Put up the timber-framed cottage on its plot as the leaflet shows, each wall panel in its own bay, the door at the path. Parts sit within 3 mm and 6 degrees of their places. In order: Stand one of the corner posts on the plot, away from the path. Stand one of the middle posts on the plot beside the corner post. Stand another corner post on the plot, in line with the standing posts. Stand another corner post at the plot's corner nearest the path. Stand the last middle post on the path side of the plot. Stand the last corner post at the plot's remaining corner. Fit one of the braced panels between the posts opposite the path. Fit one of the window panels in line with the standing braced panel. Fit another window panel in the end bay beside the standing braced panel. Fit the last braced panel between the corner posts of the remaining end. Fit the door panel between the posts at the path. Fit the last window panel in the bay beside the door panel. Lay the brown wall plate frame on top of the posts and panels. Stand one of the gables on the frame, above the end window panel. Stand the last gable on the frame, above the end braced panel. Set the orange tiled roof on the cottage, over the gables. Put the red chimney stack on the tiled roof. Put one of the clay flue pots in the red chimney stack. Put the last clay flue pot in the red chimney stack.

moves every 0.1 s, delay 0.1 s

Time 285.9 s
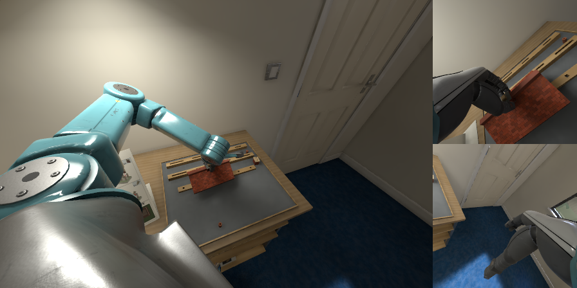C542 R600578263500600500568500573096t515488623i521606624m504606625e617554185 L489622352500600500537500407017t515470625i522438625m504438626e432546341 E543541

L453487523500502500500
L452488522500503500500
L451488520500504501500
L450488518501504501500
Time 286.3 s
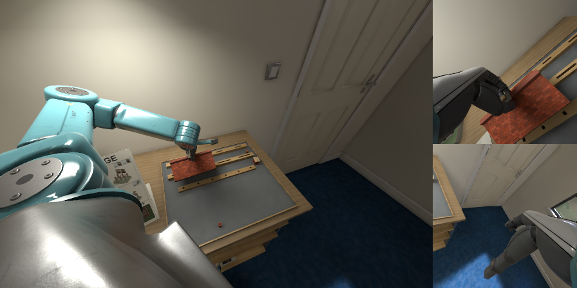C542 R600578263500600500568500573096t515488623i521606624m504606625e617554185 L469616362501600499535499406017t515470625i522438625m504438626e409544329 E543541

L449489515501504500500
L448489513500504500500e466503455
L448489511500504500500e471504455
L448490510500505500500e476504457
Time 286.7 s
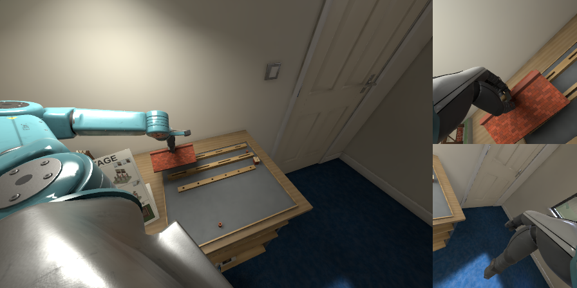C542 R600578263500600500568500573096t515488623i521606624m504606625e617554185 L447612369500600500529500404017t515470625i522438625m504438626e392545311 E543541

L447490507500505500500
L447490505501504500500
L447491503501504501500
L447491502500504501500
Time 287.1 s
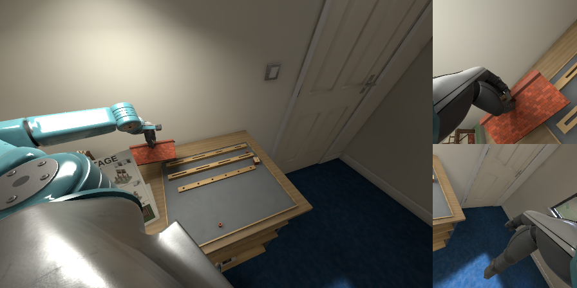C542 R600578263500600500568500573096t515488623i521606624m504606625e617554185 L424608373501600500523500403017t515470625i522438625m504438626e383546293 E543541

L447491500500504500500e493495471
L447491498500503500500e495496475
L447491497500502500500e497497480
L447492495e498496483
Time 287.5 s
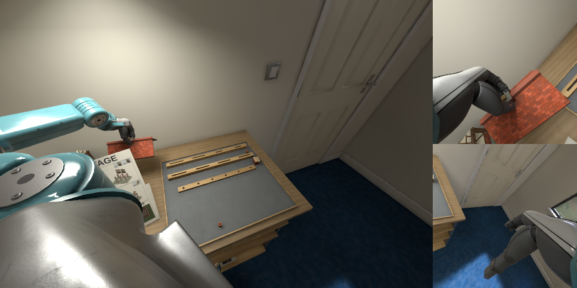C542 R600578263500600500568500573096t515488623i521606624m504606625e617554185 L402604373500600500517500401017t515470625i522438625m504438626e380543281 E543541

L447493494500501501500e498498484
L447493492e499500488
L447494491500499500500
L447494490500498500500
